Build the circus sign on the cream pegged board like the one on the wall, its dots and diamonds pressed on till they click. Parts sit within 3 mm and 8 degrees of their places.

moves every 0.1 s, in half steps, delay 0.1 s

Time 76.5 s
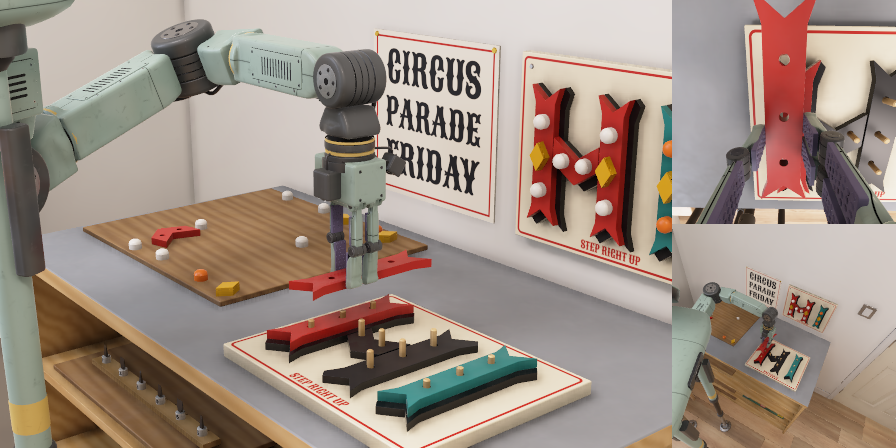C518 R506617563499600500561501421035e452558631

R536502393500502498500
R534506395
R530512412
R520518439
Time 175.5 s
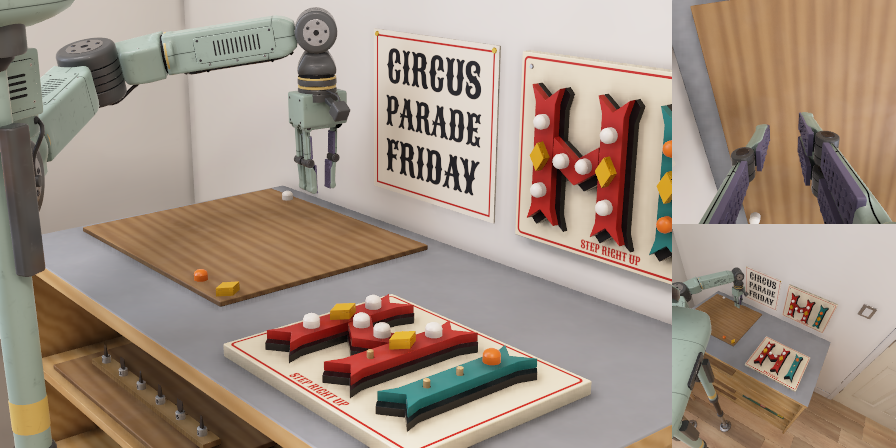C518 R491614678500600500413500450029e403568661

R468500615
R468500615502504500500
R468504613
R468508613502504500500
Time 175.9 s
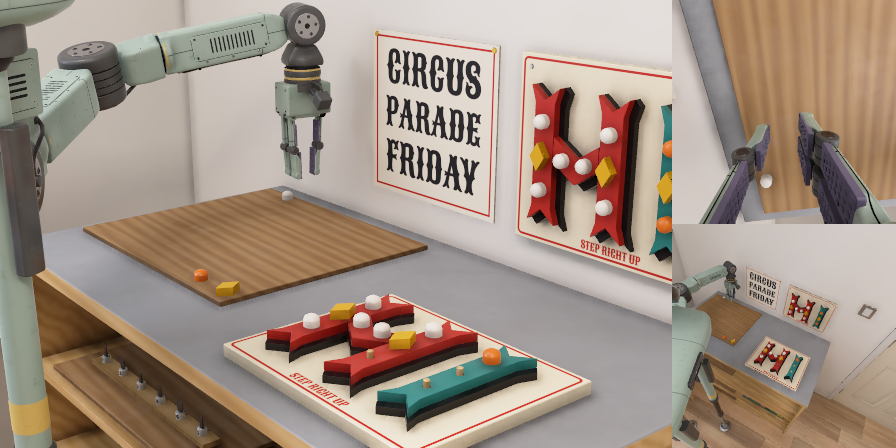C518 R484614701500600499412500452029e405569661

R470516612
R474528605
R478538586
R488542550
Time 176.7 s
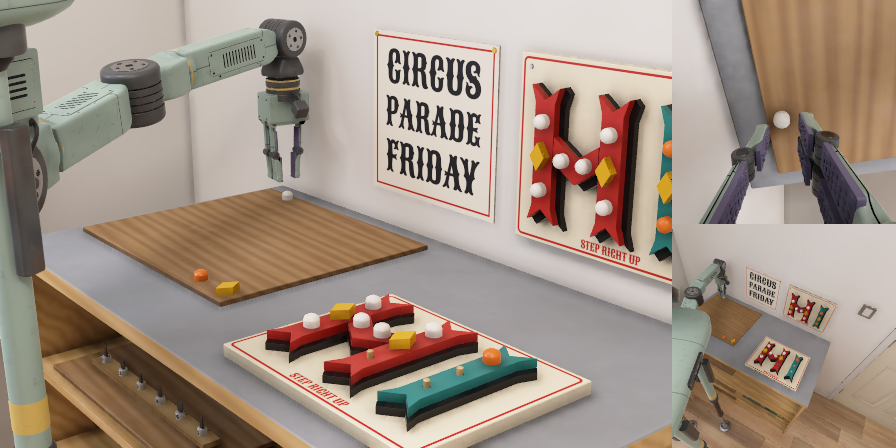C518 R476624728500600499411500454029e420575658

hold
R502510500500500500503
R504522499
R504534499
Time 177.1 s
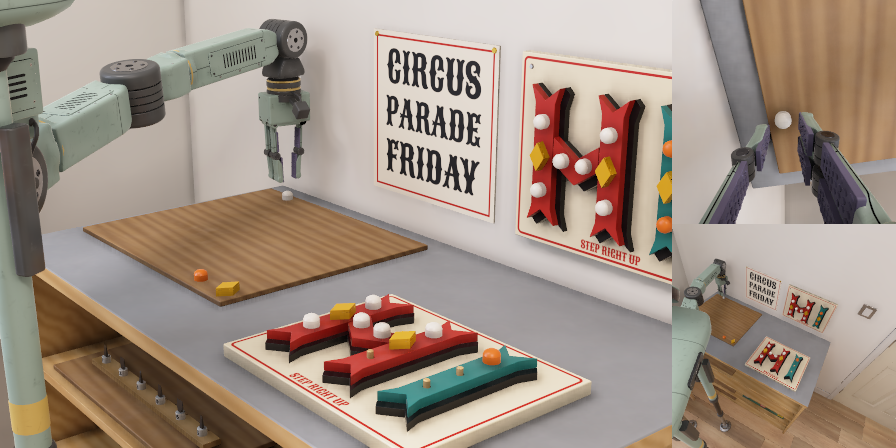C518 R476625728500600500411500454031e420576658

R502538500
R502536500
R502526500
R500514500
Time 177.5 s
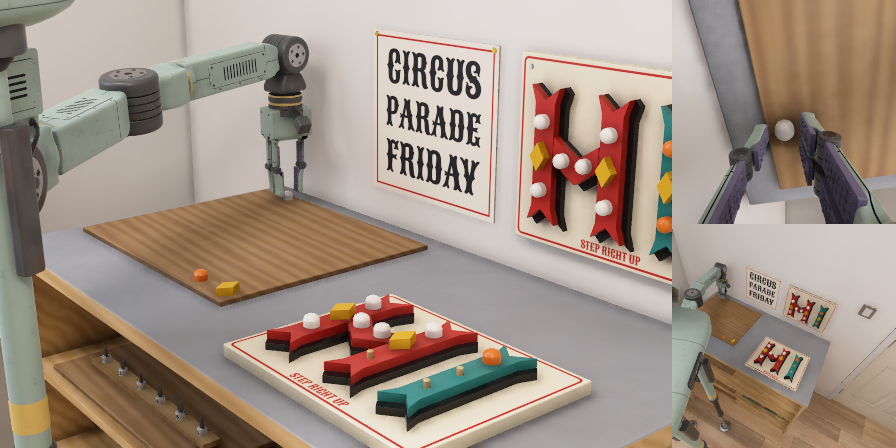C518 R477633728500600500411500454032e419579659

hold
hold
hold
R500500500500500500478
hold
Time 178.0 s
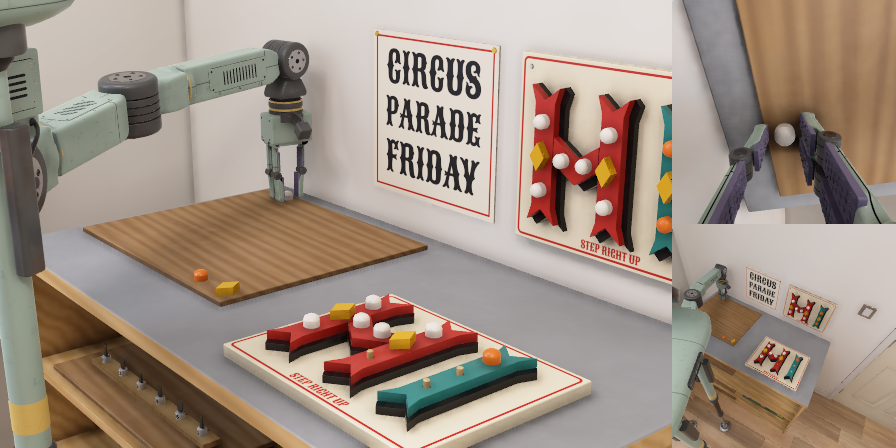C518 R477634728500600500411500454032e418579659

hold
hold
hold
hold
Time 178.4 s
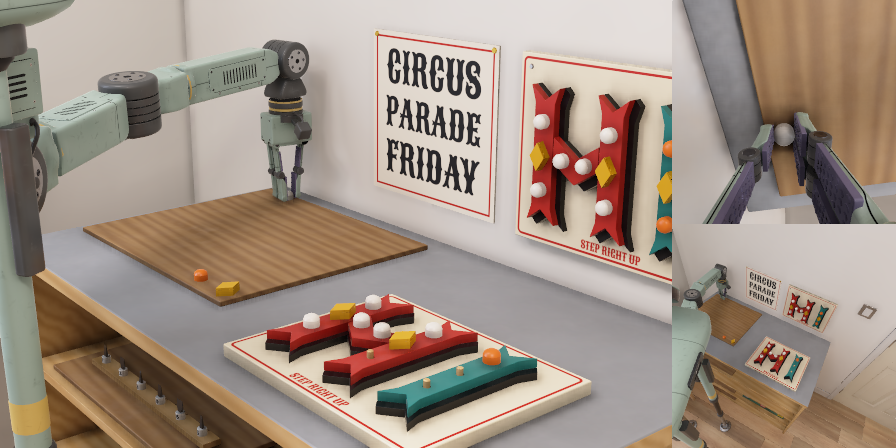C518 R477634728500600500411500454019e418579659

hold
hold
R500496500
R500480500
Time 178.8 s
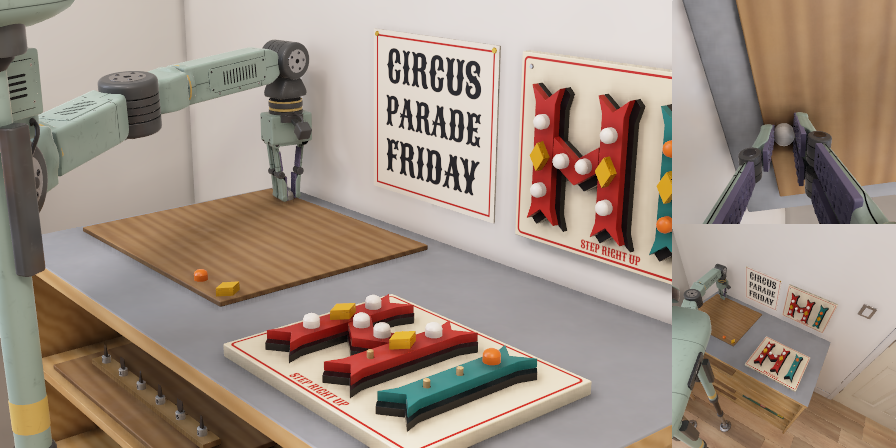C518 R477634728500600500411500454019e418579659

R501460498
R503434485
R505420468
R510424438500502500500
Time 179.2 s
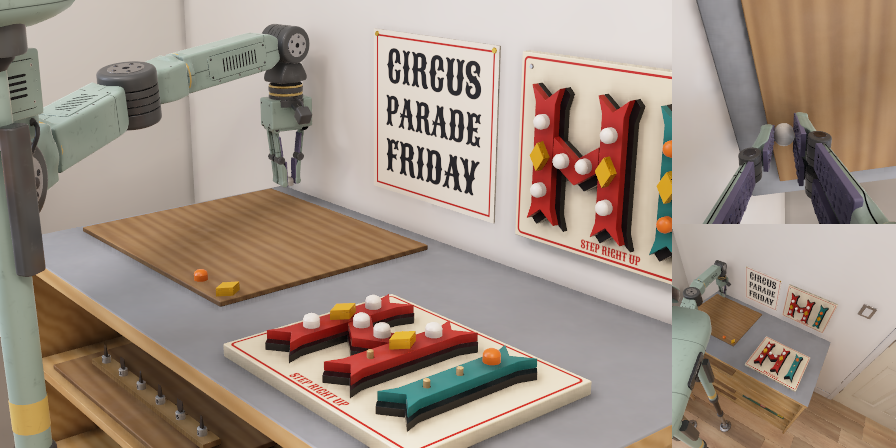C518 R477622725500600500411500454019e416573659

R515444410500504500500
R516468389500506500500
R518484380498506500500
R519494382496506501500
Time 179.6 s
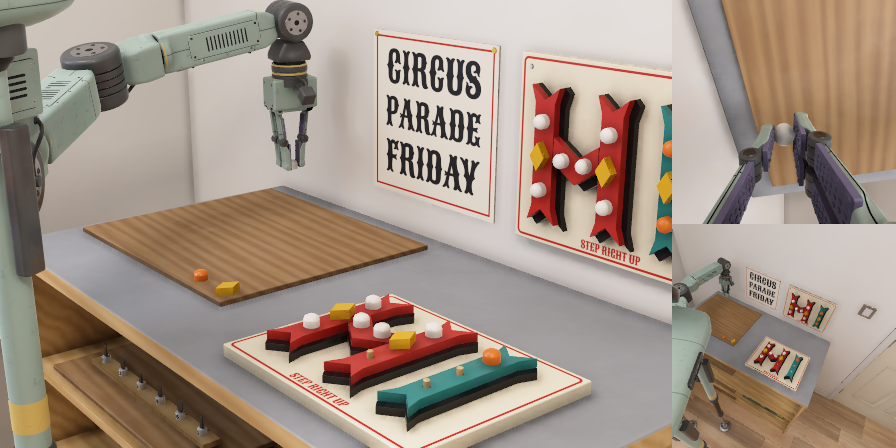C518 R480614704500600502410501457019e402568661

R521498382496508501500e474504504
R519502384496508501500
R521502382498508499500
R520502380498506499500
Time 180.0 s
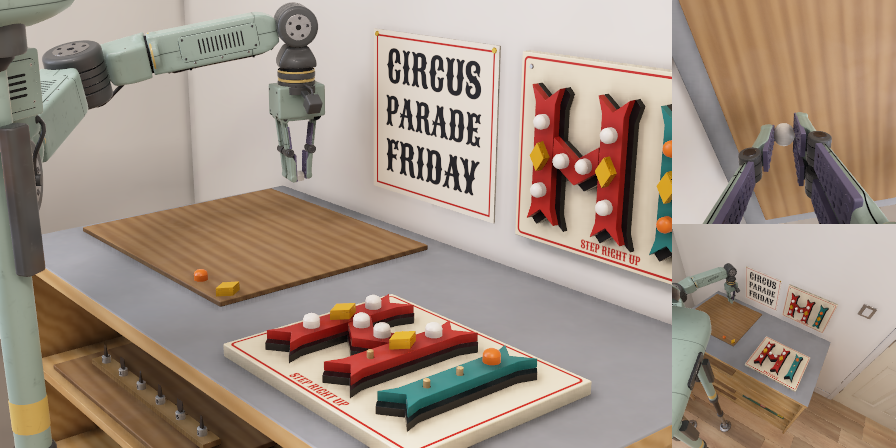C518 R484613680500600501408500461019e397568662

R521500382498506500500
R521500384498506500500
R522500379498508500500
R520500380498508500500
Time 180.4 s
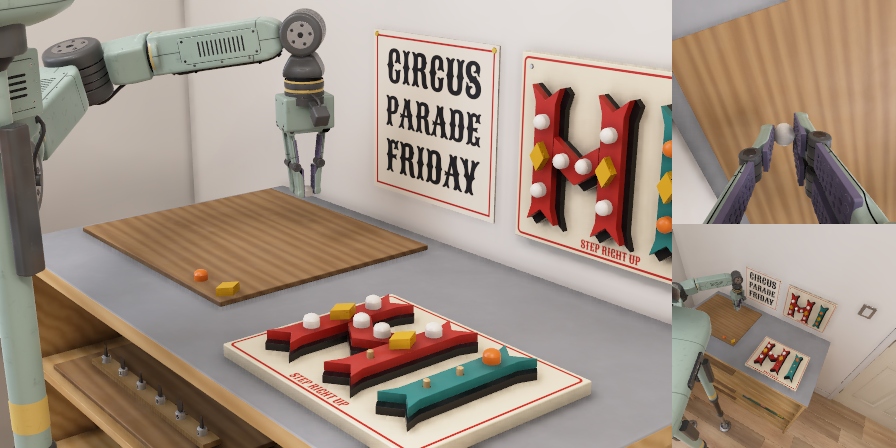C518 R488613660500600501406500465019e398567662

R520500380498508500500
R521502382498506500500
R519502384498506500500
R519500384498508500500
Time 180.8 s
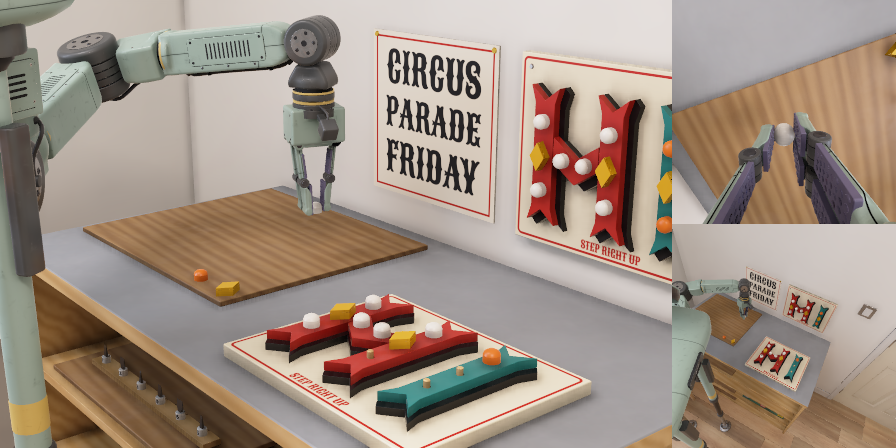C518 R492614632500600501405500470019e407564659

R519500382498508499500
R519500384498506499500
R519500384498506500500
R521500382500508500500
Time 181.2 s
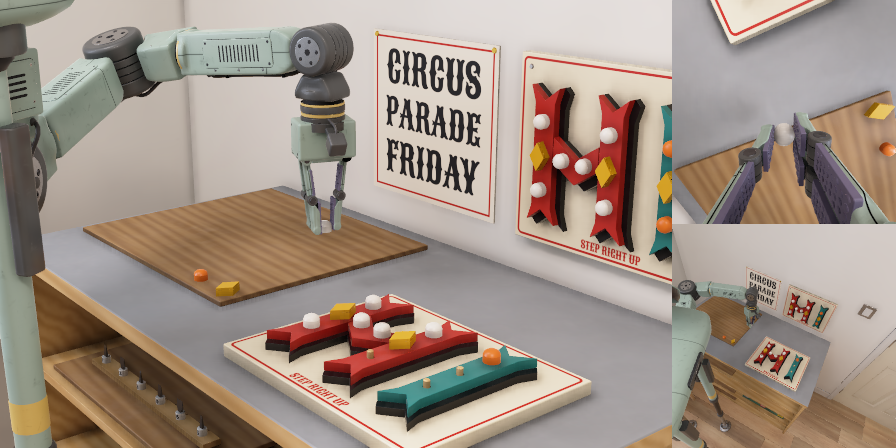C518 R496614608500600500403500475019e420562655

R521500382500508500500
R519500382500506500500
R519500382498506500500
R519500382498508499500
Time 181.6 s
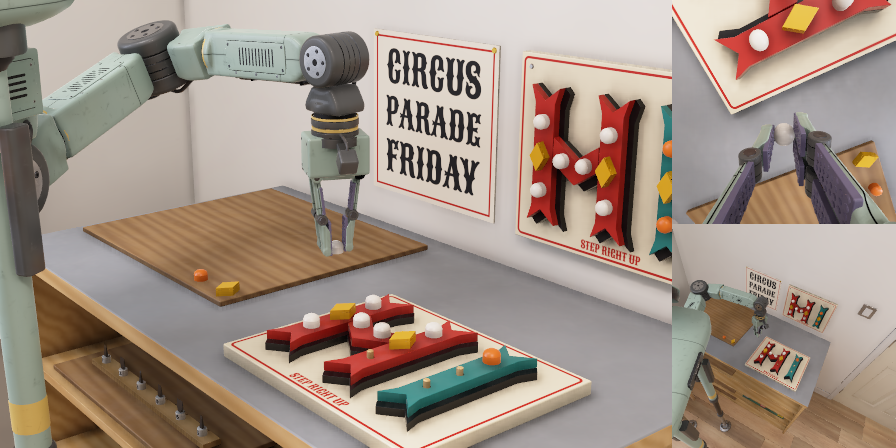C518 R500614584499600501402500480019e435559646

R519500384498508499500
R519500384500506498500
R521500382500506500500
R519500384500506500500
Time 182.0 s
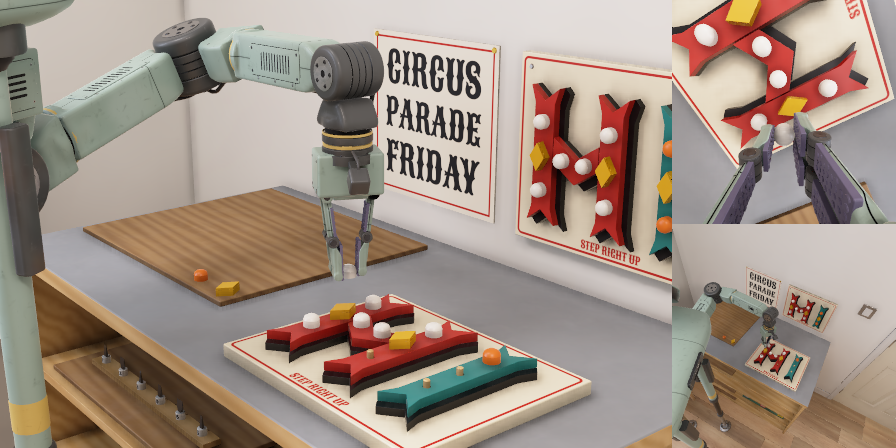C518 R504614560500600501401500485019e451557632

R520502386498506499500
R518504389498504499500
R517506393
R514512421
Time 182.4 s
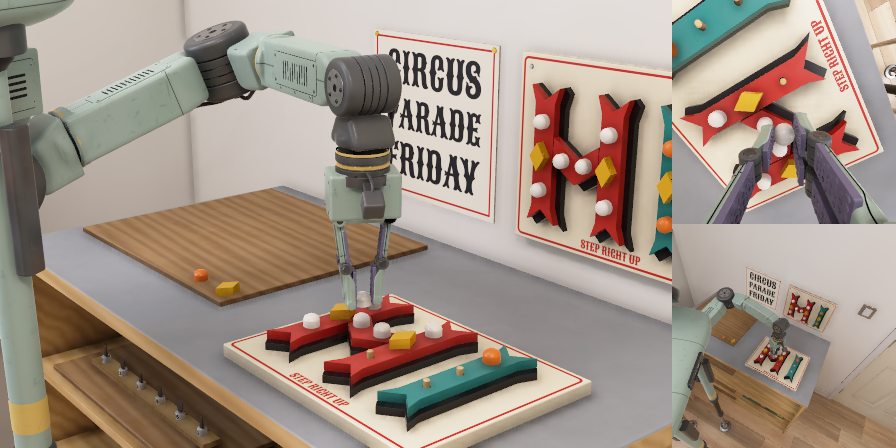C518 R508614537499600500401499487019e463557615

R509516453
R504512481
hold
hold
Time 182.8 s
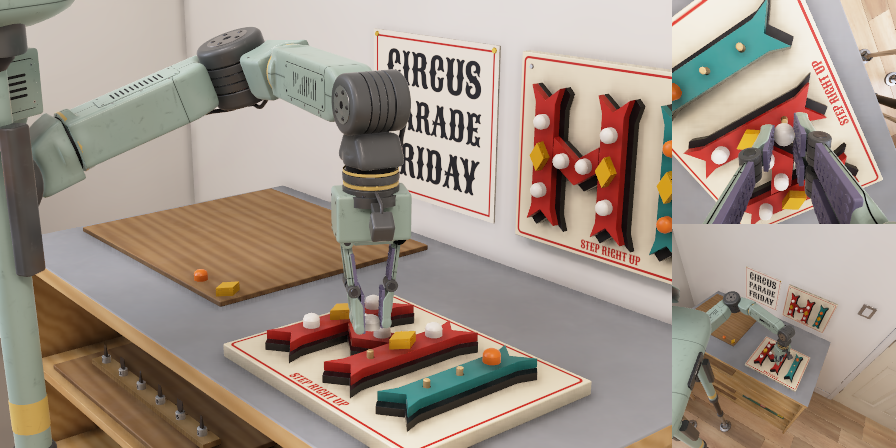C518 R509617531500600500401500487019e466558610

hold
R500500500
R500502500
R500510500
R500520500
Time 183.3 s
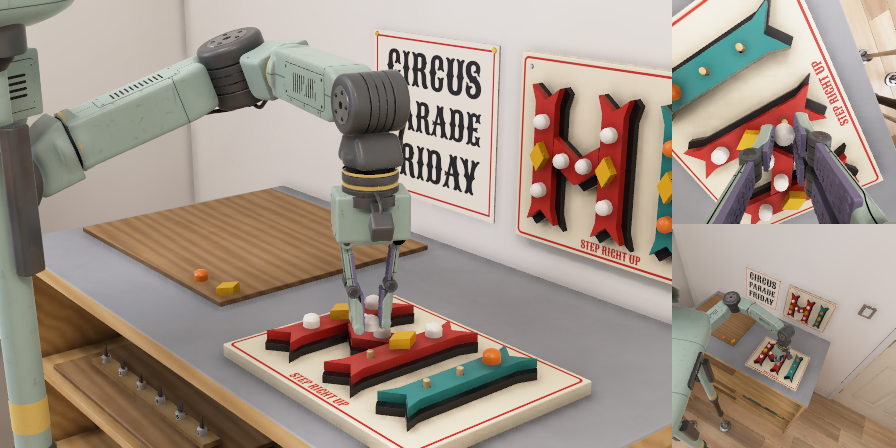C518 R509617531500600500401500487019e466558610

R500528498
R500528498
R500524500
R500520502
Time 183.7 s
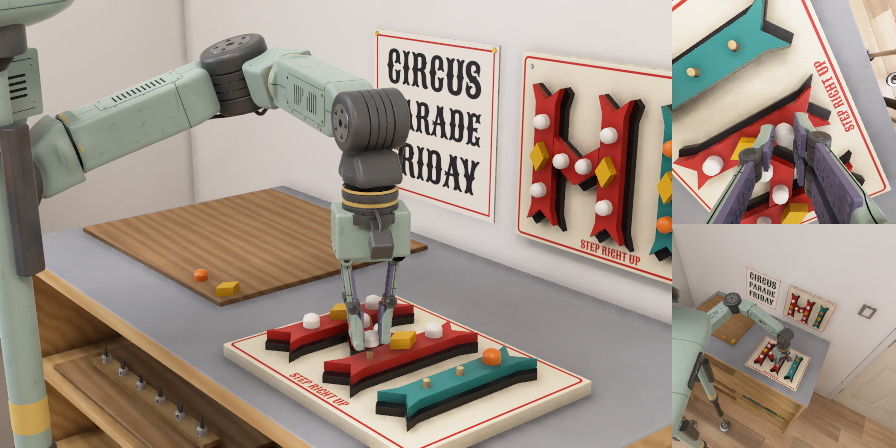C518 R509623530500600500401500487019e467561611

R500518500
R500516500
hold
hold
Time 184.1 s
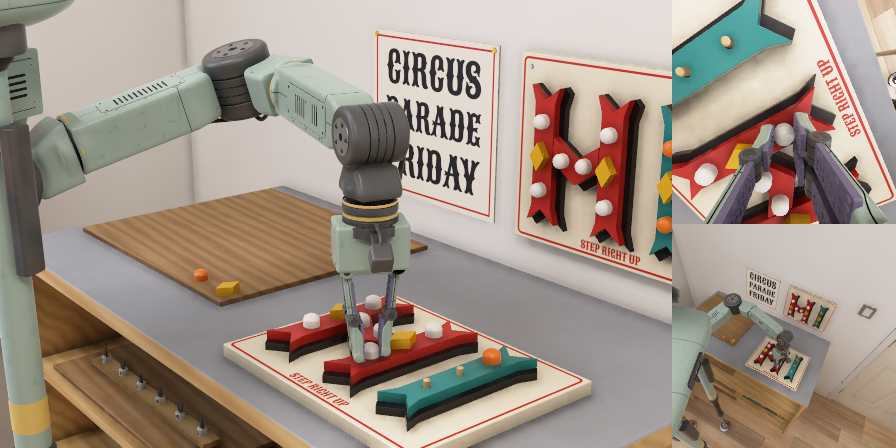C518 R509626530500600500401500487019e467562611

R500502500
hold
R500502500500500500510
hold
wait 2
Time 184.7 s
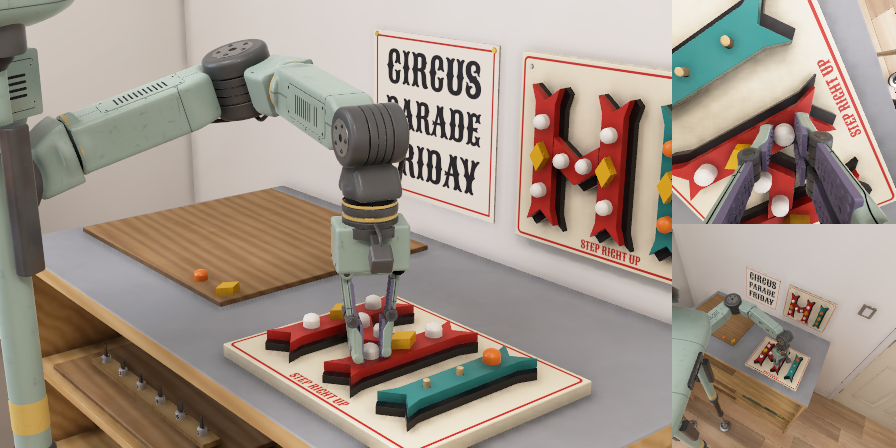C518 R509626530500600500401500487027e467562611

R500496500
R500480500
R499464502
R488452517500502500500
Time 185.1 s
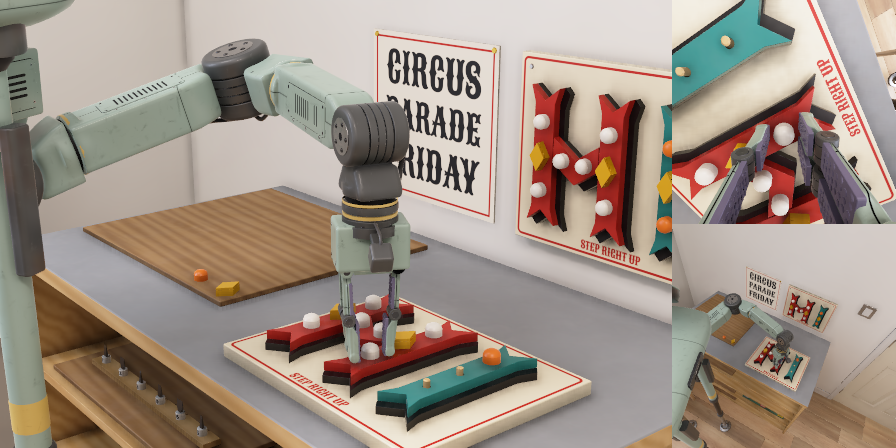C518 R509625530500600500401500487029e467562611

R476452537
R458466564500506500500
R444478584500512500500
R437490598502516500500
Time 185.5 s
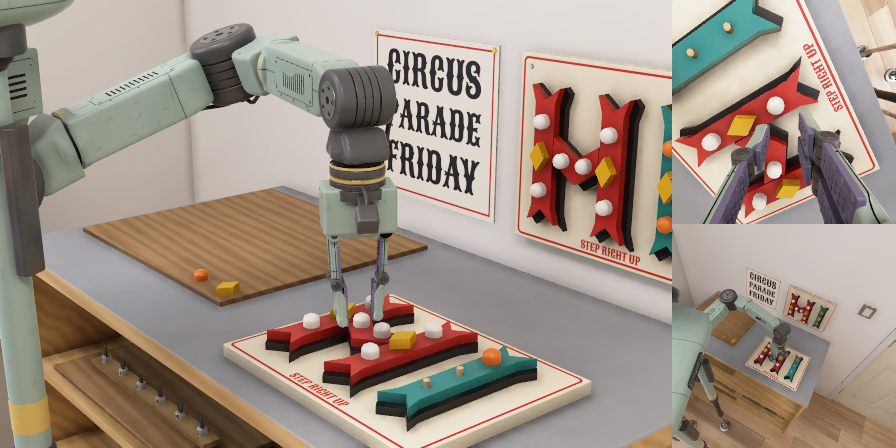C518 R503615540500600500400500491029e459556622

R435496598500518502500
R435500598500518502500
R435500598500518502500
R433500599502518501500e412524579
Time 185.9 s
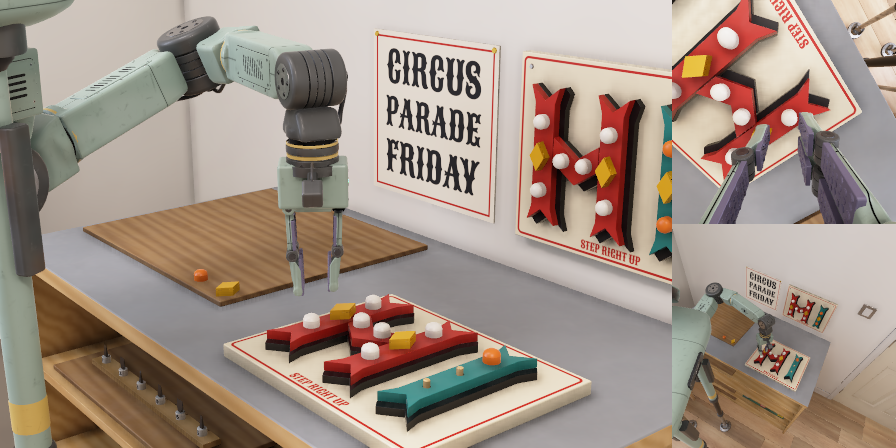C518 R490614560501600500400501503029e442558641

R435502596500518502500
R435502598500516502500
R435504598500516502500
R435508598502518501500
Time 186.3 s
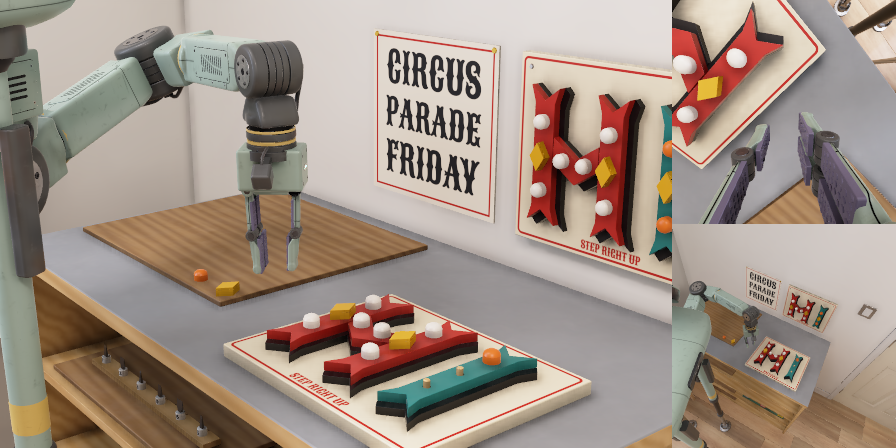C518 R478614577501600499401501514029e427563652

R437514598500518502500
R439526595500516502500
R446536583500512502500e389534525
R464542554e418502510
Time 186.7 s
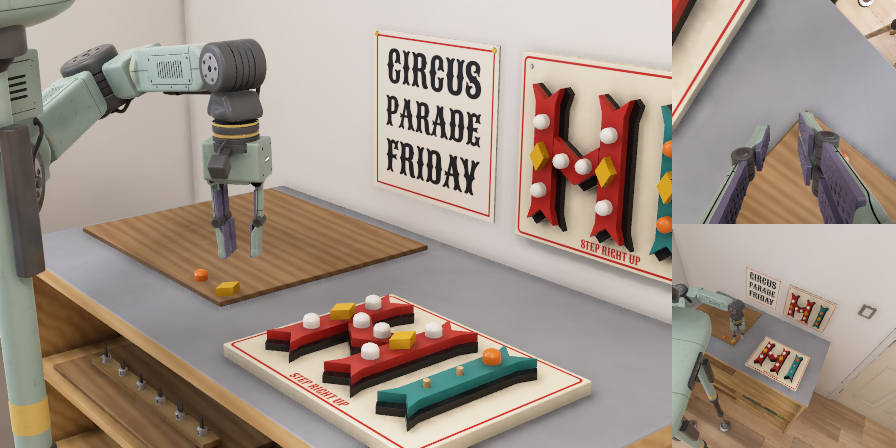C518 R465617597501600499403501525029e403571662

R482540527e453494503
R492526510
hold
hold
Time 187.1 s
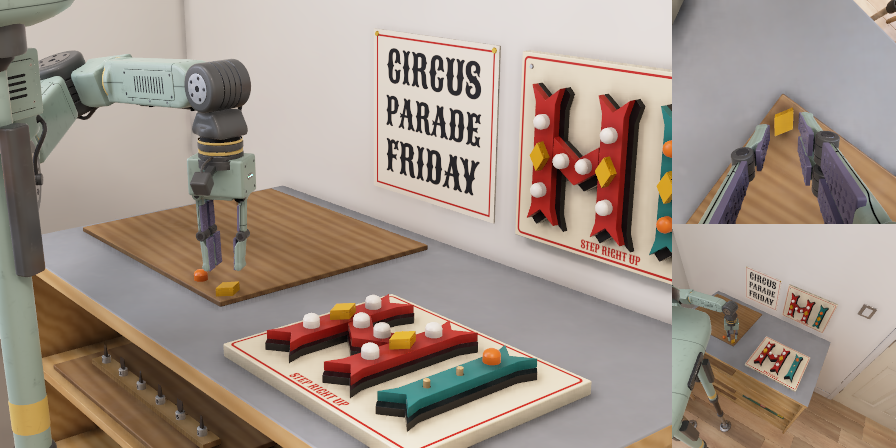C518 R460625605500600500404500528029e391573663

hold
R502510500500500500506
R502522500500502500500
R502532500
R502536500
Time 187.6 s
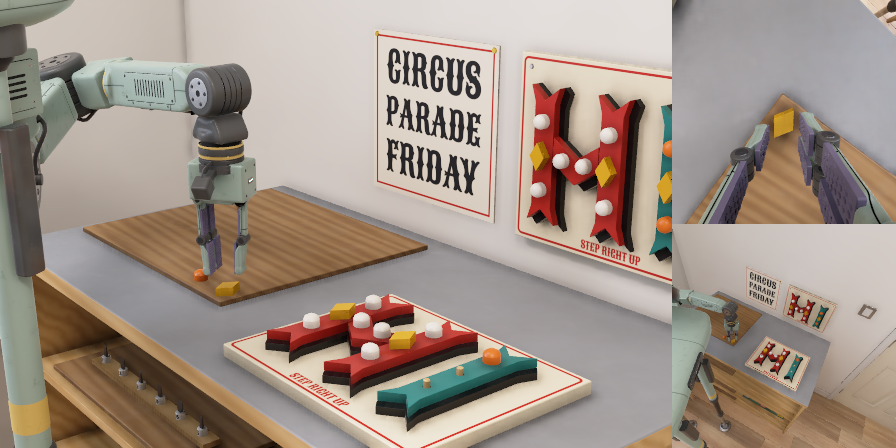C518 R460627605500600500404500529035e392574663

R500532500
R500524498
R500512500
hold
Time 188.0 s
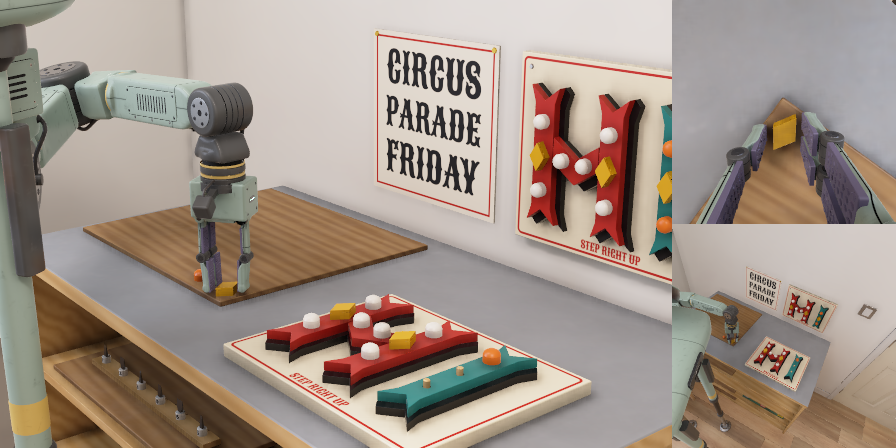C518 R460633604500600500404500529035e392577664

hold
R500500500
R500500500500500500478
hold
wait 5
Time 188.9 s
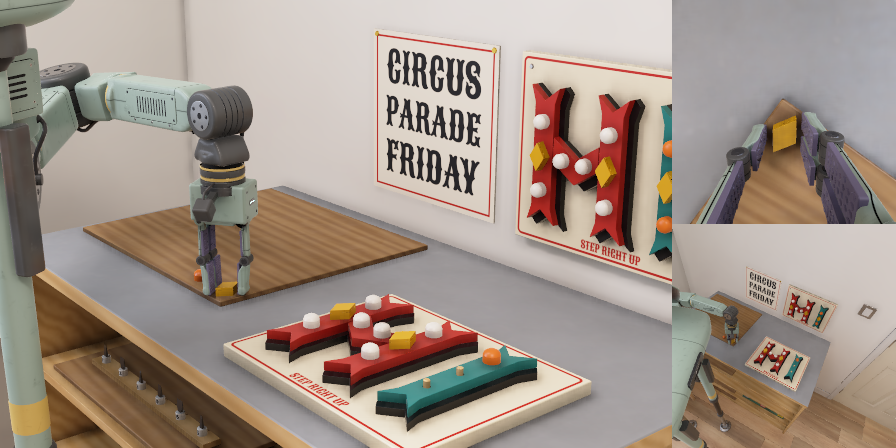C518 R460634604500600500404500529034e392577664

hold
hold
hold
R500498500
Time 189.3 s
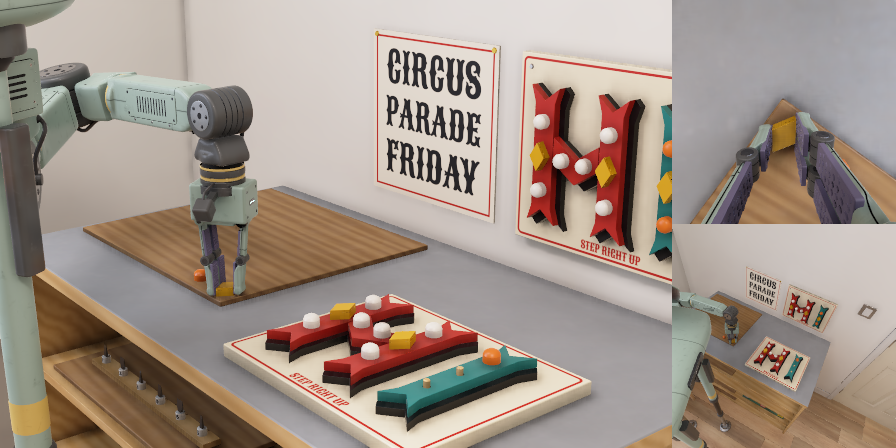C518 R460633604500600500404500529022e392577664

R500482500
R501460498
R510434489
R521422476
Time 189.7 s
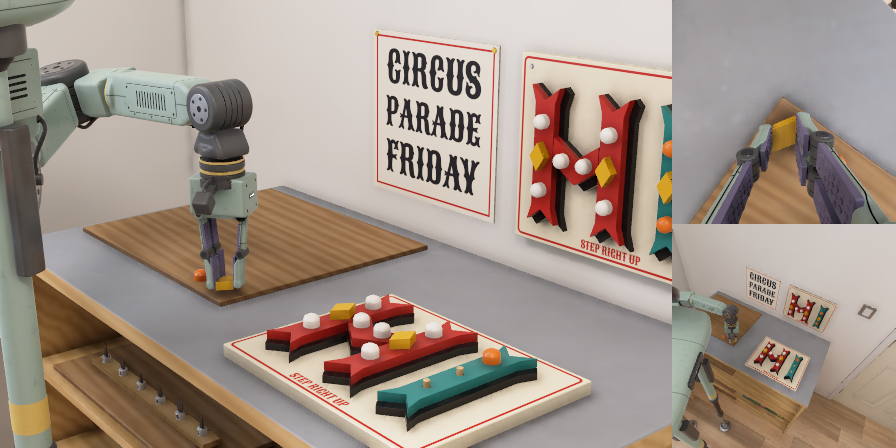C518 R460628604500600500404500529022e393573663

R540428453
R557446430500502500500
R570468417
R576484414500502500500
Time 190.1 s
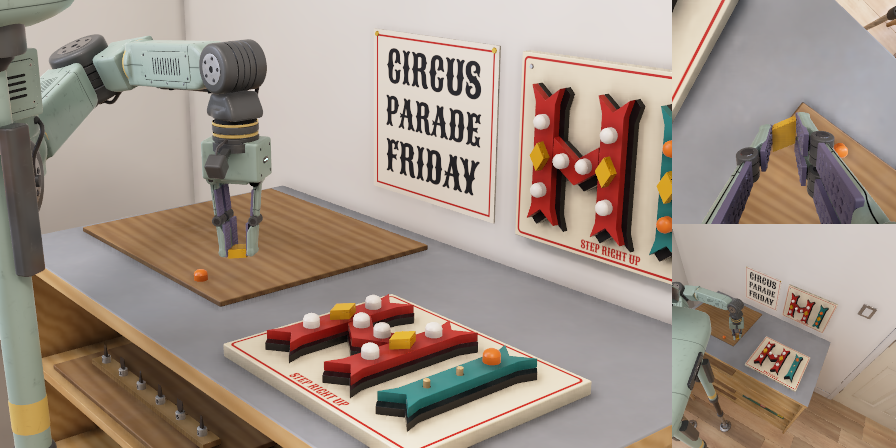C518 R469615594500600500404500530022e411563658

R577494409
R579498409500502498500
R575500412
R577500411500502498500
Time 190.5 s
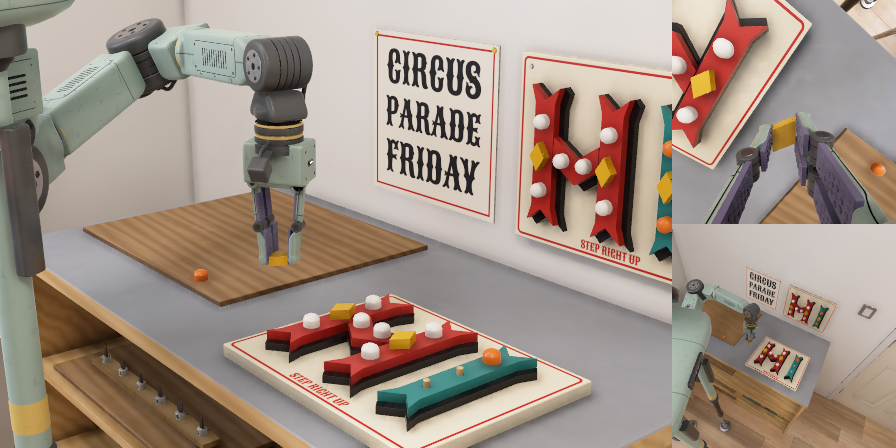C518 R483613578499600501405499530022e430559649

R577502409498502499500
R577502411498502499500
R577502411500502498500
R577500411
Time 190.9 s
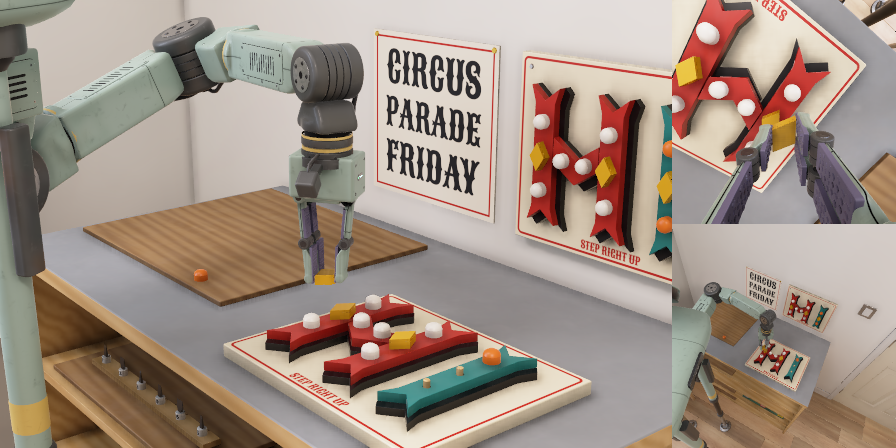C518 R501613557499600500405499532022e453557630

R577502411500502498500
R578502413
R580502413500504498500
R577504411
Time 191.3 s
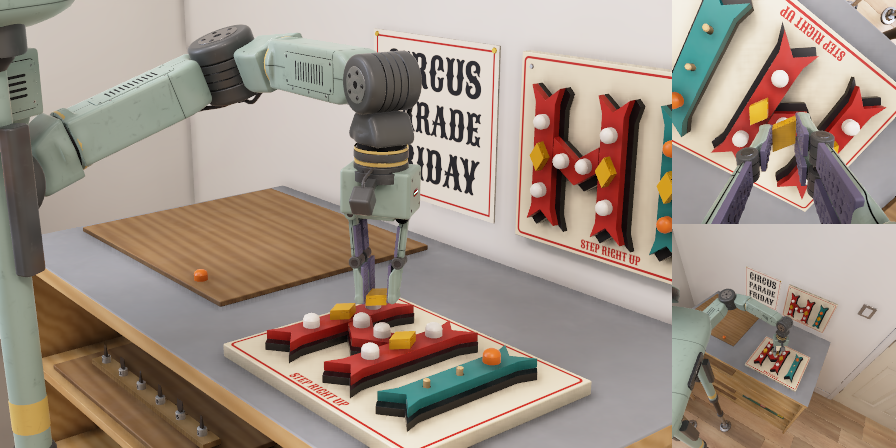C518 R516613539499600500406499533022e467559610

R576508414
R571510421
R556514441
R533518465
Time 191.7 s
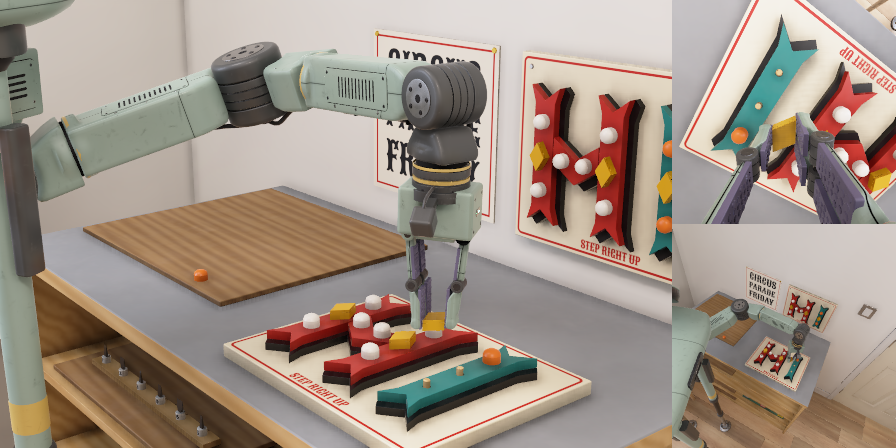C518 R531614521499600500406498534022e474562589

R515514486
hold
hold
R500500502
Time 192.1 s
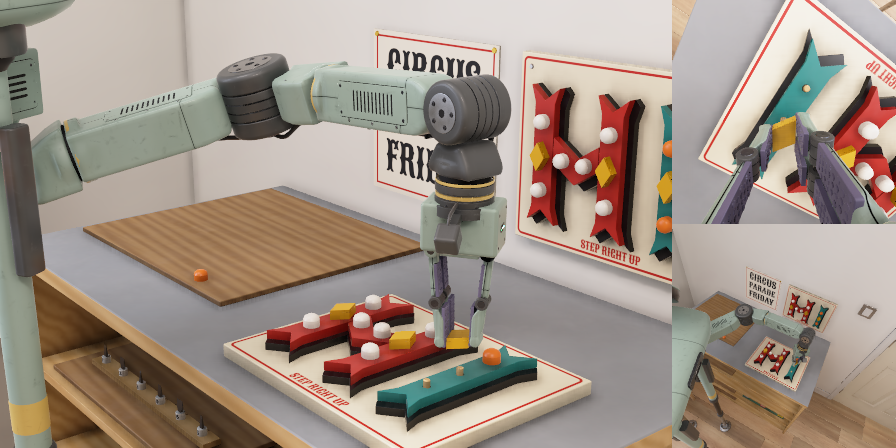C518 R534616518500600500406500534022e475563586

hold
hold
R500512500
R502522500500502500500
R502530501
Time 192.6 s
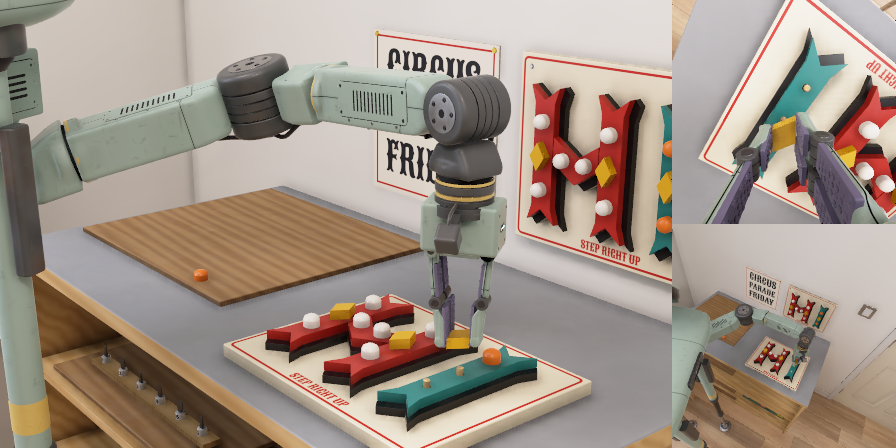C518 R534617518500600500406500534022e475564586

R500528500
R498524500
R500520500
R502516500
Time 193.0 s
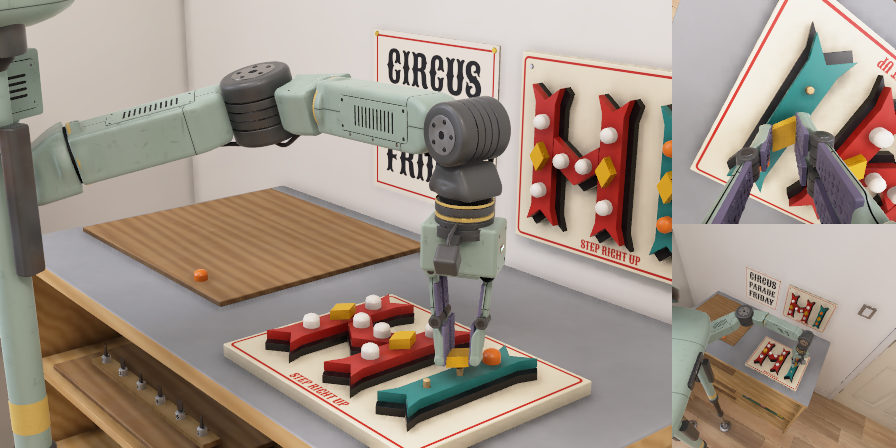C518 R534623518500600500406500535022e476567587

R500514500
R500508500
R500504500
hold
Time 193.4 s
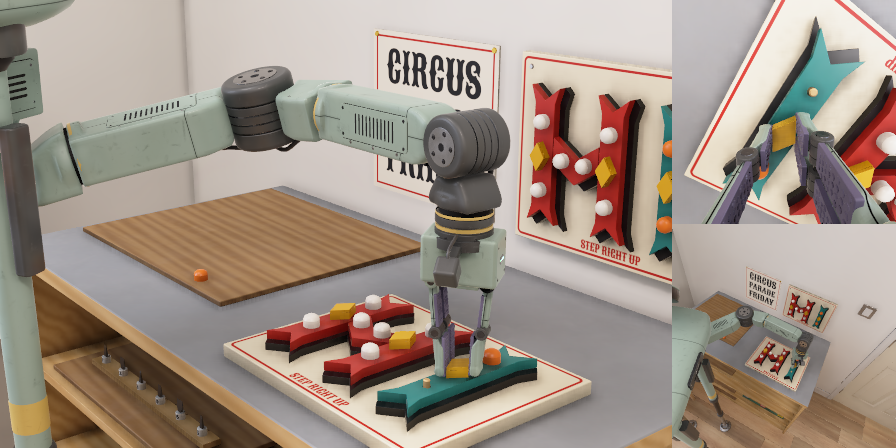C518 R534625518500600500406500535022e476568587

hold
R500502500500500500510
hold
hold
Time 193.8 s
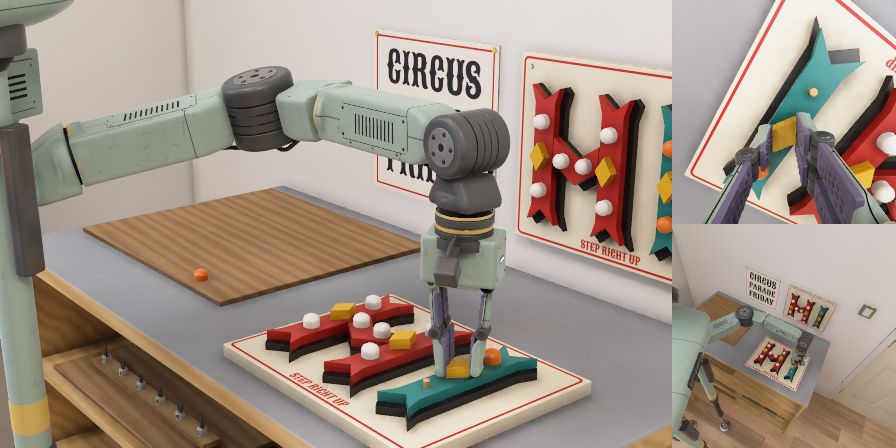C518 R534626518500600500406500535029e476568587

hold
R500490500
R500472500
R494458508
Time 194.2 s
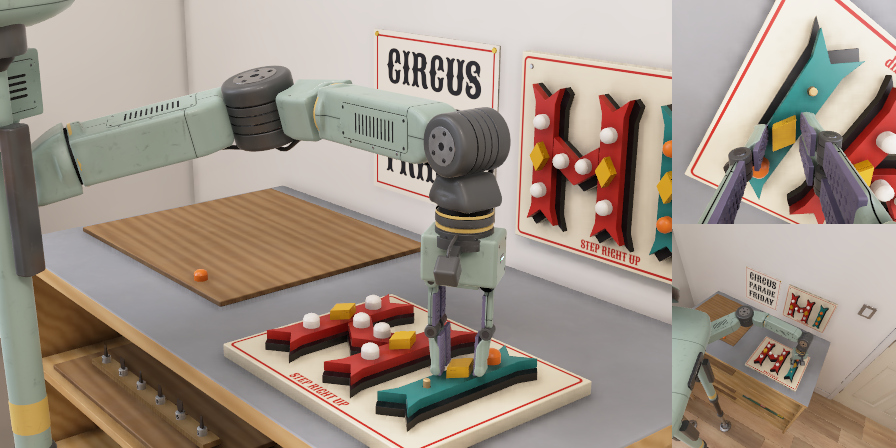C518 R534623518500600500406500535032e476567587

R480452521
R463460544
R444470567
R433484580
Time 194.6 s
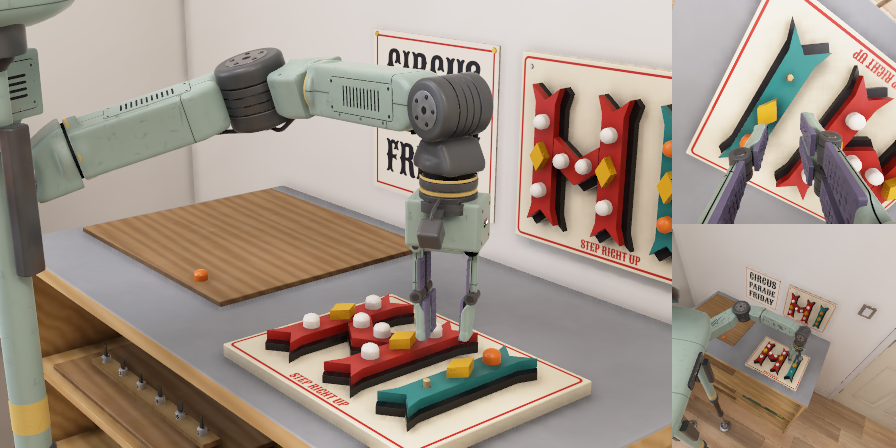C518 R527615526500600500406500535032e472561598

R429492587
R426498586
R427500588500502502500
R427500588
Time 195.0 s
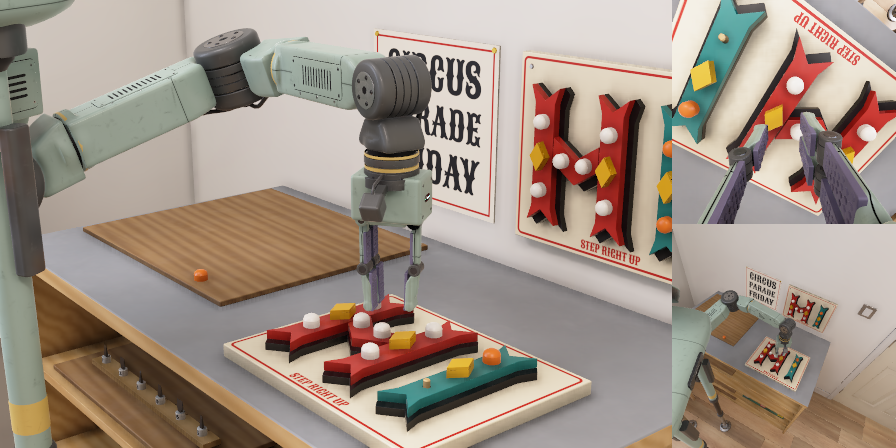C518 R512614544501600500407501536032e462558619

R427500588
R427500588
R427502588
R425500588
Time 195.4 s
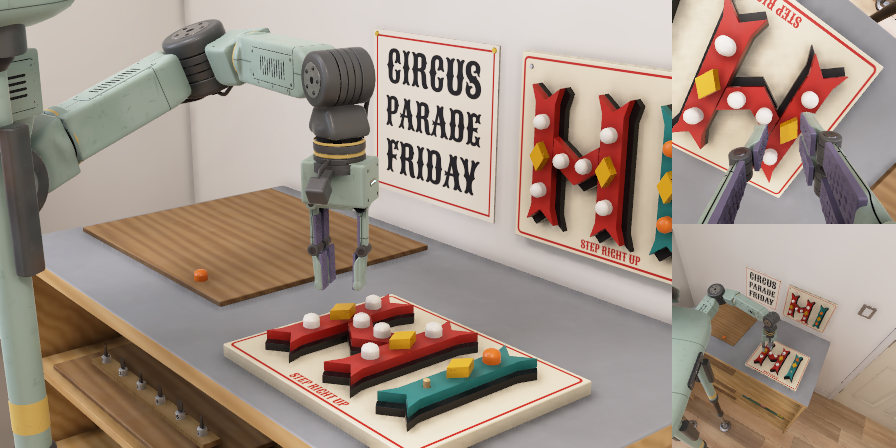C518 R497614562501600500407501536032e447558637

R426500586500502502500
R426500586
R427502588
R427500588
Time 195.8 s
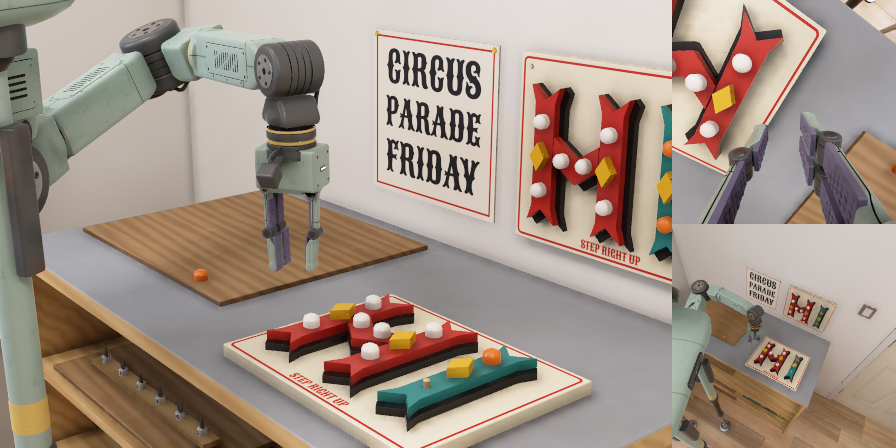C518 R482614579501600500407501537032e427560651

R427500588500502502500
R425502588
R425504590
R427506588
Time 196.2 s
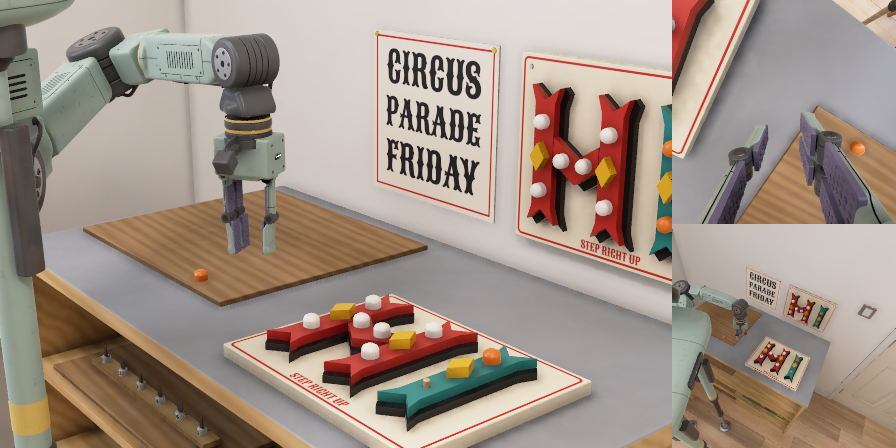C518 R467614597501600500407501538032e403565660

R429508587
R432518583e373512502
R431530581500502502500e367514495
R445536563e401520491
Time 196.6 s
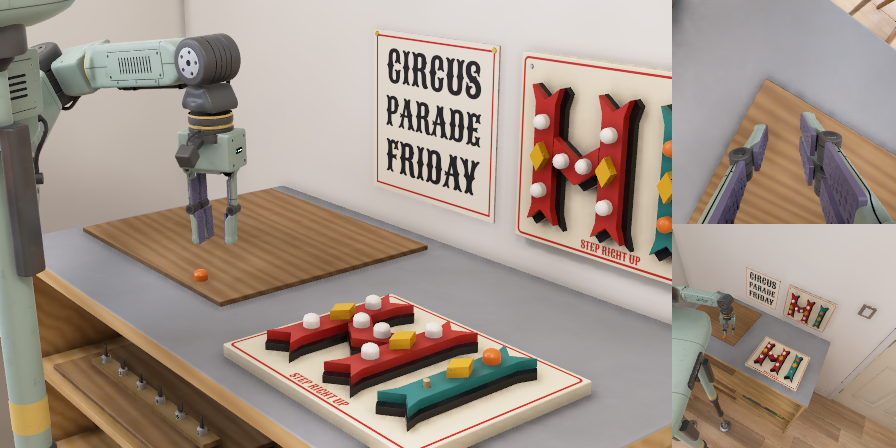C518 R453618614500600500408500538032e377570662

R468540539
R487532515
R499516502
R500504500
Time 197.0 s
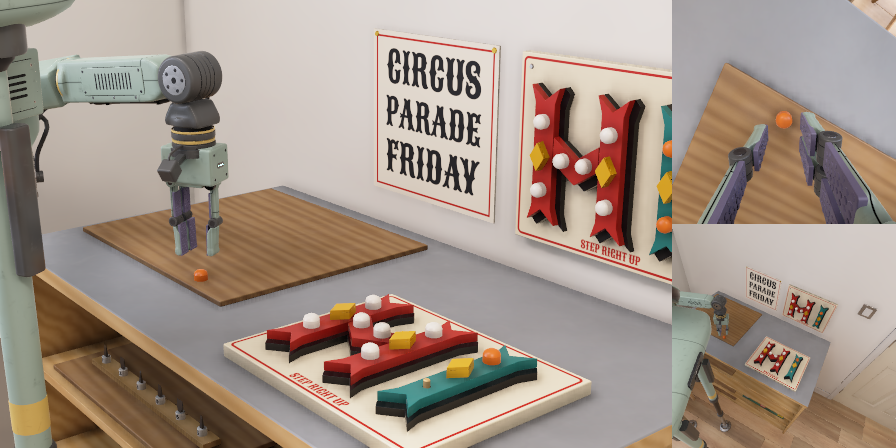C518 R448624619500600500408500539032e369574661

hold
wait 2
R500510500
R500524500
R500534500
